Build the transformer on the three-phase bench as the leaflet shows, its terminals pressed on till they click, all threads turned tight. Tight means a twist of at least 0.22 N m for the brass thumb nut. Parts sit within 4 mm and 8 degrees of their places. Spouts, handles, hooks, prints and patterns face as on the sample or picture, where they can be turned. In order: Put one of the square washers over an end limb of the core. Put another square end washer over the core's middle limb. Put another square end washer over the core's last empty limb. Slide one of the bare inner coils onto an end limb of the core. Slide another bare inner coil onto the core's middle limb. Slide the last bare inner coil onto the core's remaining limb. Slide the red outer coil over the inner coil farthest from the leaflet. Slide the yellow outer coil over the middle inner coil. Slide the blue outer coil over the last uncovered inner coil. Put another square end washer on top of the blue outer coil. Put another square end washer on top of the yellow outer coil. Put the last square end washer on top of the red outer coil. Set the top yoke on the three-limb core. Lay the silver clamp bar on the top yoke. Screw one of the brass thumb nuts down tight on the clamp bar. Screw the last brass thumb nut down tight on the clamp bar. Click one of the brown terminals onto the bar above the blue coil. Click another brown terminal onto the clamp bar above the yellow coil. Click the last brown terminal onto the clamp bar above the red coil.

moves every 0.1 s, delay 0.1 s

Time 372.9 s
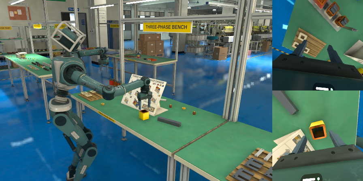C517 R514649623499600500416499445077e451602584 L413610785500600500585500447071e341567801

L490483476500519500500
L490483476500519500500
L490483476500519500500
L491483476500519500500
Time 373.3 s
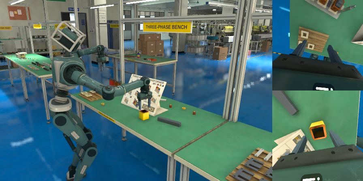C517 R514649623500600500416500445077e451602584 L409603775499600500567500426071e341566801

L491483476500519500500
L490483477500518501500
L492486481500515501500
L494490486499511500500
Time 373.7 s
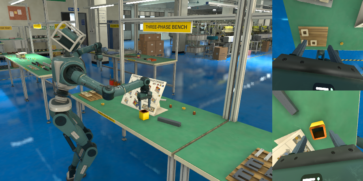C517 R514649623500600500416500445077e451602584 L405595765499600501544501410071e343563800

L497494492499507500500
hold
hold
L500501500
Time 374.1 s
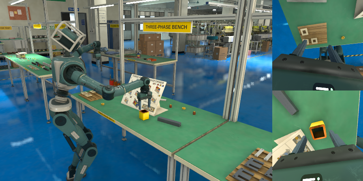C517 R514649623500600500416500445077e451602584 L403592761499600500534500406071e344561800

hold
R499504501
R498511501
R498520501
R499526501500499500500
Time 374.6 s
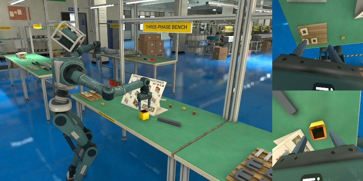C517 R513651623500600500416500445077e450603584 L403593761499600500534500406071e344561800

R499524501
R500516500
R500508500
R500503500
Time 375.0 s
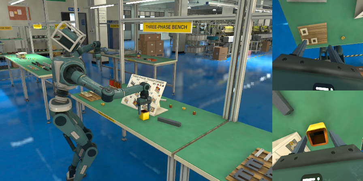C517 R513660624500600500417500444077e449606584 L403593761499600500534500406071e344561800

hold
R500500500500500500476
hold
hold
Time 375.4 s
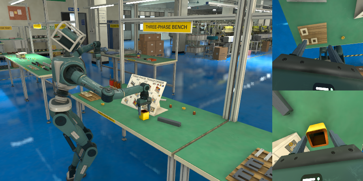C517 R513661624500600500417500444073e449606584 L403593761499600500534500406071e344561800

hold
hold
R500494499500501500500
R500486497500502500493
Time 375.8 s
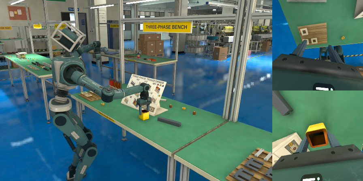C517 R513661624500600500417499444059e449606584 L403593761499600500534500406071e344561800

R501476489500505500500
R500470478500510500500
R500467468500515500500
R499469463500518500500
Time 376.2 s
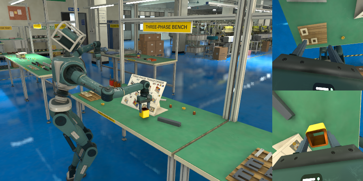C517 R513653619499600499413499451059e449603581 L403593761499600500534500406071e344561800

R499472461500520500500
R497473460500520500500
R496473461500520500500
R495473462500520500500
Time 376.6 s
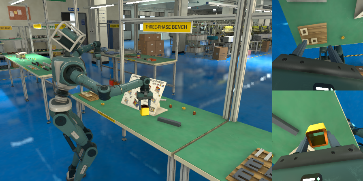C517 R512642603499600500403499477059e445598572 L404593761499600500534500406071e344561800

R493474464500520500500
R491473465500520500500
R488473466499520500500
R486473467499519500500e486492484
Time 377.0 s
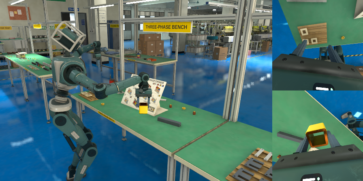C517 R510631588499600500400499506059e440593564 L404593761499600500534500406071e344561800

R484474468500519500500e484491483 Le499496499
R482475470500520500500
R480474471500520500500
R477474473500520500500
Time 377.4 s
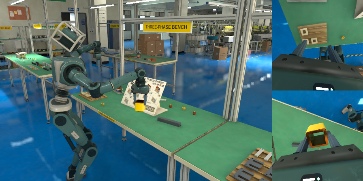C517 R503620574500600500406500534059e434588557 L404592761499600500534500406071e344560800

R475473474500520500500
R473473475500520500500
R471473476500519500500
R469474477500519501500
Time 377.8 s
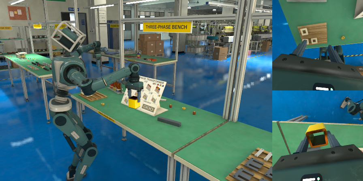C517 R493610563500600500420500560059e424581550 L403593761499600500534500406071e344560800

R467474478500520501500
R466474480500520500500
R465474480500520500500
R465474481500519500500e458465494
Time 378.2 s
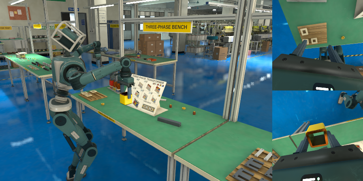C517 R480600554500600499440500580059e410570543 L404593761499600500534500406071e344560800

R471478484500516500500e463463499
R478483489500512500500e472467503
R488489494500507500500e484481503
R495495497500503500500
